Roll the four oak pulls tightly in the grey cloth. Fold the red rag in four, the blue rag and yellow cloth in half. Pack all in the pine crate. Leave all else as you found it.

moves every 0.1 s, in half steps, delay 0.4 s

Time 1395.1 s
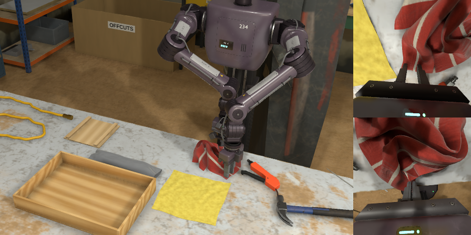C532 R561777640500600500408500539002e501669659 L562777593500600500563500578025e617661614

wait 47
L502504504502498498496
hold
L502504502500500500500
hold
hold
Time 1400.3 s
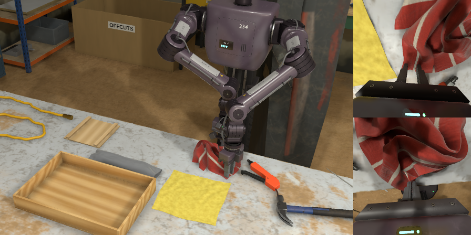C532 R561777640500600500408500539002e501669659 L562777593499600500562500578022e617661614

L502504504500500498497
hold
hold
L500504504500500500496
hold
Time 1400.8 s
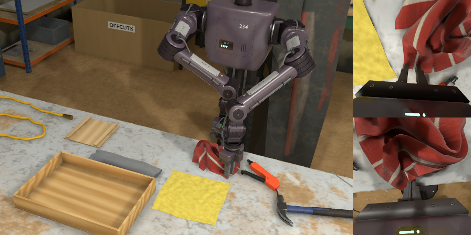C532 R561777640500600500408500539002e501669659 L562777593500600500562500578016e617661614

hold
L502504502502500500497
hold
L502504502500500498497
hold
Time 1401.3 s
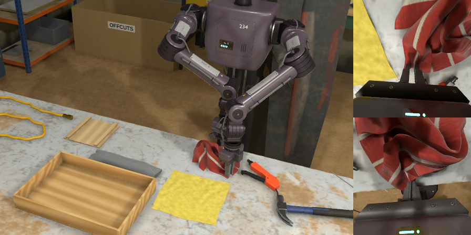C532 R561777640500600500408500539002e501669658 L562777593500600500562500578012e617661614

L502504504500500500497
hold
hold
L500504502500500500506
hold
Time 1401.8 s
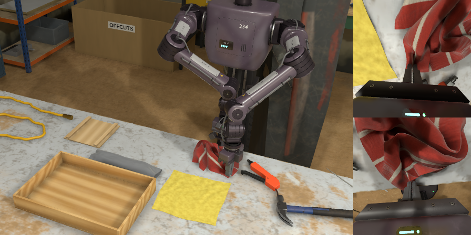C532 R561777640500600500408500539002e501669659 L562777593500600500562500578002e617661614

hold
hold
hold
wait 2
R496490504500502500500 L502492504500486498500
R495476507500506500500 L500478504500472498500
